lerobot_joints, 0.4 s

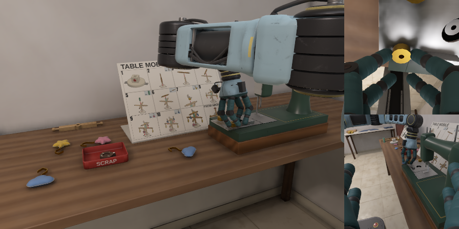R joints -7 44 38 102 -45 100 -147, 369 -337 265, 19 98 -7, 98 -20 -9, 112, tips 19 -66 131, 19 66 131, -19 66 131, -19 -66 131. L joints 91 25 -97 80 106 -89 157, 472 84 95, -26 -6 -96, 23 -97 0, 20, tips 19 18 131, 19 -18 131, -19 -15 130, -19 14 130. Torso joints 615. Camera -162 516 370, 90 -31 -31, -33 -94 -2
{"right_j1.pos": -7.1, "right_j2.pos": 44.1, "right_j3.pos": 38.4, "right_j4.pos": 101.6, "right_j5.pos": -45.1, "right_j6.pos": 99.5, "right_j7.pos": -147.5, "right_grip.pos": 100, "right_thumb_x.pos": 18.6, "right_thumb_y.pos": -65.8, "right_thumb_z.pos": 131.2, "right_index_x.pos": 18.6, "right_index_y.pos": 65.7, "right_index_z.pos": 131.2, "right_middle_x.pos": -18.6, "right_middle_y.pos": 65.7, "right_middle_z.pos": 131.2, "right_ring_x.pos": -18.6, "right_ring_y.pos": -65.7, "right_ring_z.pos": 131.2, "left_j1.pos": 90.9, "left_j2.pos": 25.3, "left_j3.pos": -97.2, "left_j4.pos": 80.2, "left_j5.pos": 106.0, "left_j6.pos": -89.3, "left_j7.pos": 156.9, "left_grip.pos": 18, "left_thumb_x.pos": 18.6, "left_thumb_y.pos": 17.5, "left_thumb_z.pos": 130.5, "left_index_x.pos": 18.6, "left_index_y.pos": -18.3, "left_index_z.pos": 131.1, "left_middle_x.pos": -18.6, "left_middle_y.pos": -14.6, "left_middle_z.pos": 130.1, "left_ring_x.pos": -18.6, "left_ring_y.pos": 14.5, "left_ring_z.pos": 130.0, "t1.pos": 614.8}

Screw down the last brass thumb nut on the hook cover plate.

{"right_j1.pos": -7.2, "right_j2.pos": 44.1, "right_j3.pos": 38.5, "right_j4.pos": 101.6, "right_j5.pos": -45.1, "right_j6.pos": 99.5, "right_j7.pos": -147.5, "right_grip.pos": 100, "right_thumb_x.pos": 18.6, "right_thumb_y.pos": -65.8, "right_thumb_z.pos": 131.2, "right_index_x.pos": 18.6, "right_index_y.pos": 65.7, "right_index_z.pos": 131.2, "right_middle_x.pos": -18.6, "right_middle_y.pos": 65.7, "right_middle_z.pos": 131.2, "right_ring_x.pos": -18.6, "right_ring_y.pos": -65.7, "right_ring_z.pos": 131.2, "left_j1.pos": 91.0, "left_j2.pos": 22.2, "left_j3.pos": -97.5, "left_j4.pos": 79.1, "left_j5.pos": 101.7, "left_j6.pos": -94.4, "left_j7.pos": 130.3, "left_grip.pos": 2, "left_thumb_x.pos": 18.6, "left_thumb_y.pos": 4.0, "left_thumb_z.pos": 125.6, "left_index_x.pos": 18.6, "left_index_y.pos": 4.2, "left_index_z.pos": 122.0, "left_middle_x.pos": -18.6, "left_middle_y.pos": 0.8, "left_middle_z.pos": 123.0, "left_ring_x.pos": -18.6, "left_ring_y.pos": -0.9, "left_ring_z.pos": 122.9, "t1.pos": 614.8}
